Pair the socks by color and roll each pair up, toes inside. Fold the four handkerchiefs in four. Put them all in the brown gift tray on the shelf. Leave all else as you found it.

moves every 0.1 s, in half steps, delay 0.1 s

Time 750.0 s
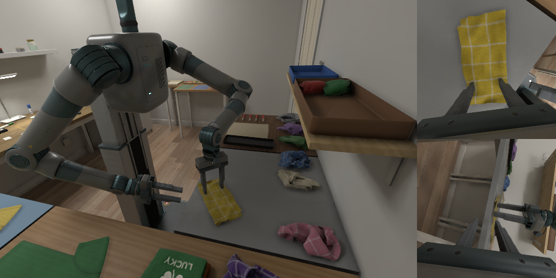C527 R462654416597526496526403499048e330586408 L497653421501600500409500458070e536564493

L480504495500466502500
L480504495500468502500
L480504495500468500500
L480502497498466502500
L480502497498466502500
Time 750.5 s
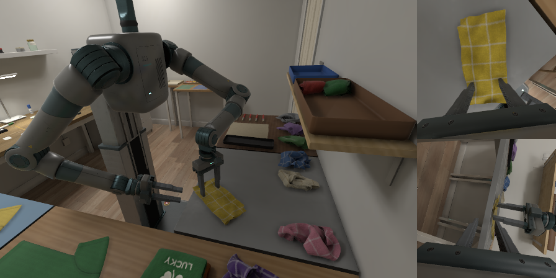C527 R462654416597526496526403499048e330586408 L493653419500600500421500439070e534568492

L480504495500466502500
L477504494500466500500
L477504492500466500500
L475502492498468500500
L475504490498468502500
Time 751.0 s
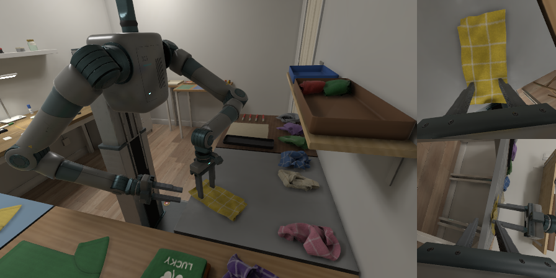C527 R462654416597526496526403499048e330586408 L489653418500600500441500420070e530573490

L475504490498466500500
L477504490498466500500
L475504492500466500500
L475502492500466502500
L475504490498468502500
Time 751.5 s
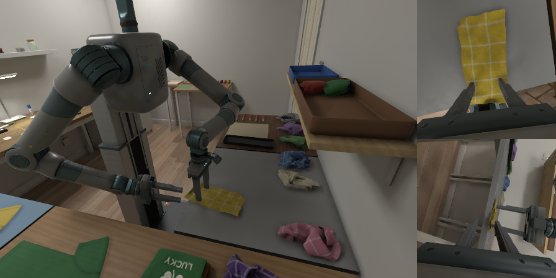C527 R462654416597526496526403499048e330586408 L484653415500600500463500407070e526578488

L479504491498470500500
L481502493498474500500
L486504495498480500500
L490504497
L494504500500494500500
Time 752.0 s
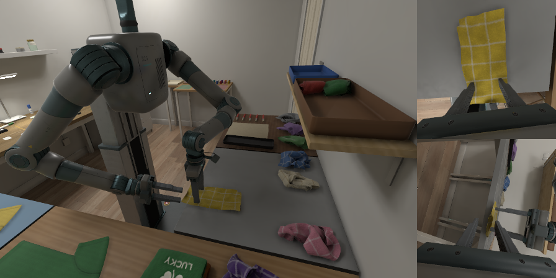C527 R462654416597526496526403499048e330586408 L481653413500600500479500402070e523581487

L496504500
hold
hold
R504498502
R510498501
R520498503e510512503
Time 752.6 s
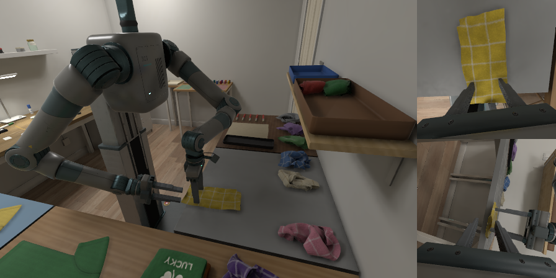C527 R463654416597526496526403499048e330586409 L481653413500600500481500402070e522581487

R526498502e514518503
R532498504e518520503
R532496502500500500496e518520505
R530496504e516518505
R524498502500500500482e514516503
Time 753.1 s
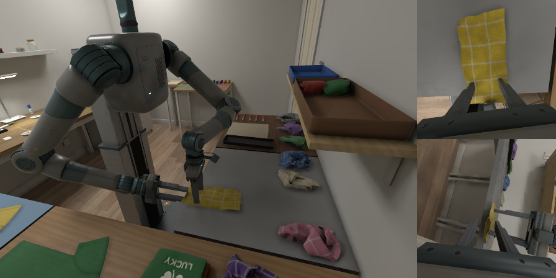C527 R469654416596526496526403499044e333590409 L481653413500600500481500402070e522581487

R518496503e512512499
R510498501498500500486e506506498
R504496502e504502498
Re502502500 L498504502498500500500
hold
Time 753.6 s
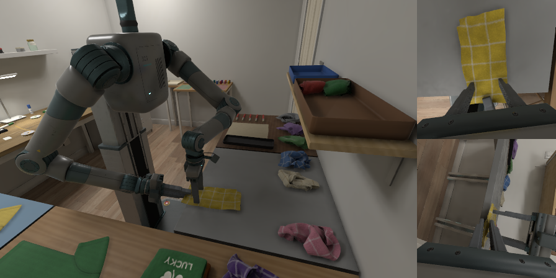C527 R472654417596526496526403500016e335592409 L481653413500600500481500402070e522581487

R500498502
R500498502500500500492
hold
R498498502500500500497
hold
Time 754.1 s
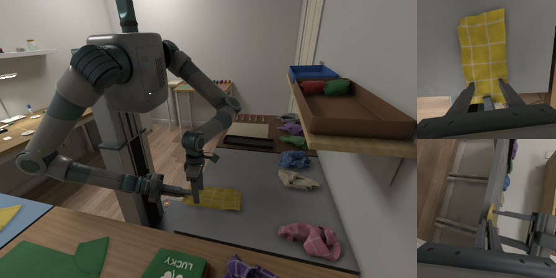C527 R472653417597526496526403499002e335592409 L481653413500600500480500402070e522581487

R498502502500500500505
R498502502500500502495
hold
R498500502
hold
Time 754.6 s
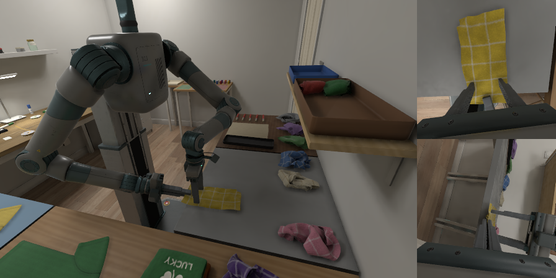C527 R472653417597526496526403499002e335592410 L481653413500600500480500402070e522581487

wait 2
Re501500492
Re503500480
R498502502500500500500e506502468
Re507502459
Re509502453
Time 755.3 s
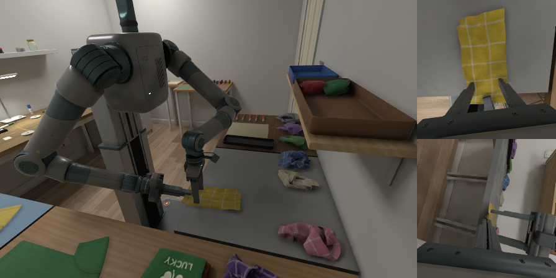C527 R472653417597526496526403499002e336592405 L481653413500600500480500402070e522581487

Re510502447
Re514502443
Re518504437
Re523504430
Re529504426
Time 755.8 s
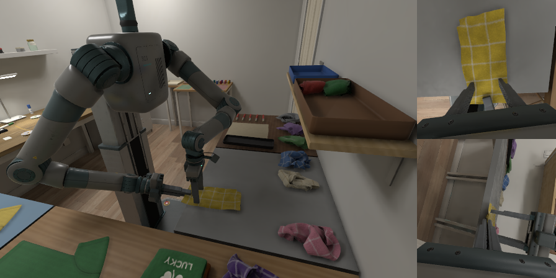C527 R472653417597525496525403499002e338593395 L481653413500600500480500402070e522581487

Re535504423
Re540504421
Re544506421
Re551506422
Re555506424
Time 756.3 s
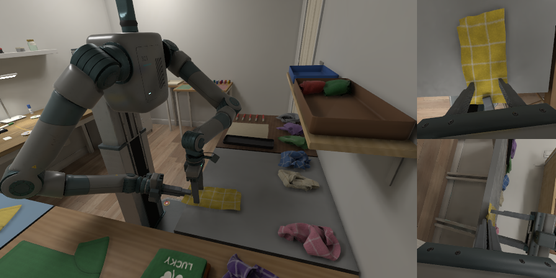C527 R472653417597525496525403499002e348594375 L481653413500600500480500402070e522581487

Re557504428
Re561504431
Re564504437
Re564504441
Re566504445
